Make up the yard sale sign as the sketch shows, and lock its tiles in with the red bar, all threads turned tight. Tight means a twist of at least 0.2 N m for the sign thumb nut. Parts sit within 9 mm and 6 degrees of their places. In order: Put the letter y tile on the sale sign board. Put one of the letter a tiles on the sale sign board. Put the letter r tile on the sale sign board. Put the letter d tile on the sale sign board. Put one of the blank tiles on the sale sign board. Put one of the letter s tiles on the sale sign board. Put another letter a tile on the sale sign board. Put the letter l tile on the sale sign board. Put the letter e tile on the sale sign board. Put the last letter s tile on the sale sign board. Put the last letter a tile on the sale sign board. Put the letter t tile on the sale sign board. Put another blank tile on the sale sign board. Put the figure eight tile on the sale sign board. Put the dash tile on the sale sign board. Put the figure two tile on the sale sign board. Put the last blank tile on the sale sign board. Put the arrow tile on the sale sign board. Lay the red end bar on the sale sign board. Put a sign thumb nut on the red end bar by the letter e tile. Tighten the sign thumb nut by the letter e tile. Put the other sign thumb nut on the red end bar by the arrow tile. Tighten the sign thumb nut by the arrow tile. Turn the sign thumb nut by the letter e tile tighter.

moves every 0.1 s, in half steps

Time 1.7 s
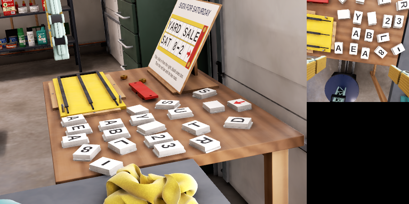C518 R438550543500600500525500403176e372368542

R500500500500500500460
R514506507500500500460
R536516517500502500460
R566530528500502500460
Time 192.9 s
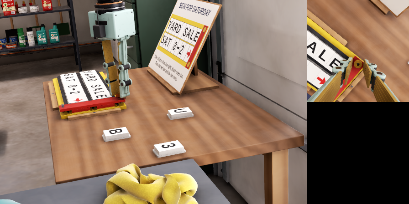C518 R467593602500600500577500436034e400414579

R500500500500420500500
R500502500500420500500
R500500500500420500500
R500500500500420500500
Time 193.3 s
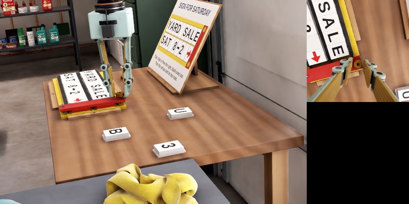C518 R467593602500600500600500492034e400414579

R500500500500420500500
R500500500500418500500
R500500500500420500500
R500500500500420500500
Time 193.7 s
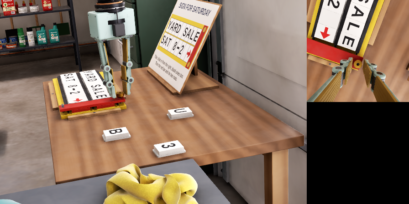C518 R467593602500600500586500551034e400414579

R500500500500420500500
R500500500502420499500
R500500500502420499500
R502500499500420500500
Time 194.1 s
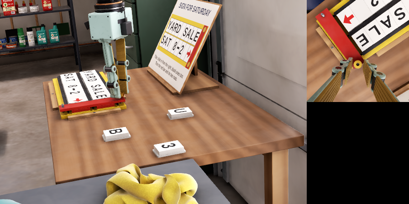C518 R467593602500600501541499591034e400414579

R500500500500418500500
R500500500500432500500
R500500500500464500500
hold
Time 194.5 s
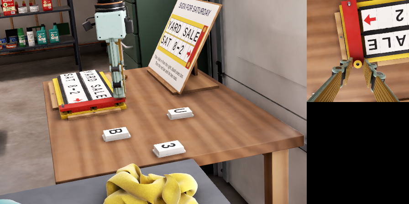C518 R467593602500600500502500600035e400414579

hold
hold
R500500500500500500466
hold
hold
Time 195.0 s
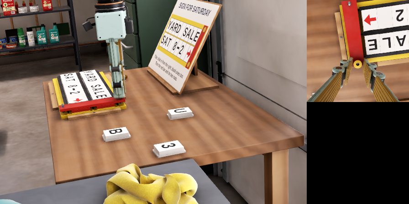C518 R467593602500600500502500600028e400414579

hold
hold
hold
R500500500500514500500
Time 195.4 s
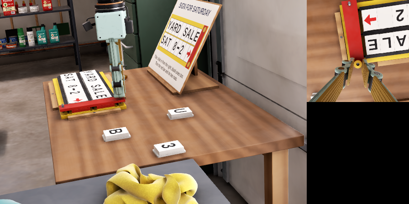C518 R467593601500600500503500600024e400414579

R500500500500544500500
R500500500500570500500
R500500500500580500500
R500500500500582500500
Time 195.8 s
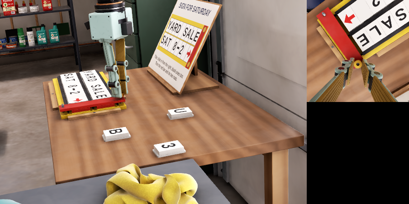C518 R467593601500600500553500585024e400414579

R500500500500580500500
R500500500500580500500
R500500500500582500500
R500500500500580500500
